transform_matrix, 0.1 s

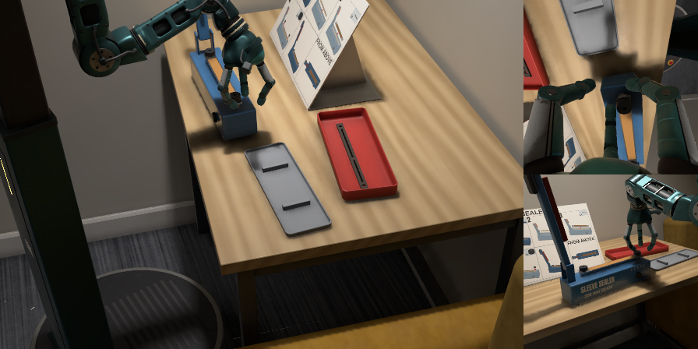R 367 -110 116, -2 -5 -100, -58 82 -3, 50, tips 0 -35 152, 30 18 153, -26 15 151. Base. Camera -358 -1426 1056, 39 69 -61, 85 -53 -5
matrix: -0.817 -0.576 -0.020 0.367 -0.575 0.817 -0.047 -0.110 0.044 -0.027 -0.999 0.116; gripper: 0.050; thumb: 0.000 -0.035 0.152; index: 0.030 0.018 0.153; middle: -0.026 0.015 0.151
base: 0.000 0.000 0.000

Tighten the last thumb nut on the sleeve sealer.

matrix: -0.816 -0.578 -0.019 0.366 -0.577 0.816 -0.049 -0.087 0.044 -0.029 -0.999 0.116; gripper: 0.052; index: 0.031 0.017 0.153; middle: -0.029 0.017 0.152
